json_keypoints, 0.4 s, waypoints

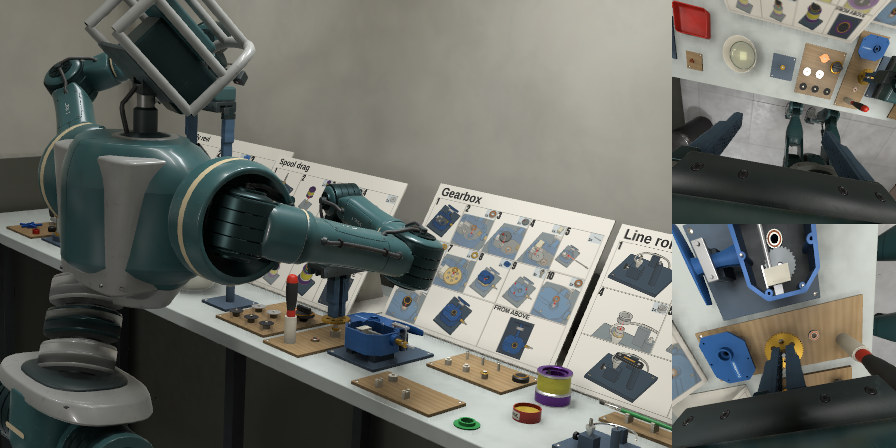R 443 5 857, 1 0 -100, -100 -2 -1, 7. L 330 276 1131, 0 0 -100, 0 -100 0, 110. Base. Camera -811 -1435 1416, 64 74 -20, 76 -64 5
{"right": {"points": [442.7, 4.9, 977.0, 456.6, 5.5, 857.0, 430.0, 5.0, 856.9]}, "left": {"points": [330.5, 275.8, 1251.2, 330.4, 210.8, 1131.2, 330.5, 340.8, 1131.2]}, "base": [0.0, 0.0, 0.000]}

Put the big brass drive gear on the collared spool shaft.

{"right": {"points": [442.5, 3.7, 1008.1, 453.2, 4.4, 888.2, 433.2, 4.0, 888.1]}}
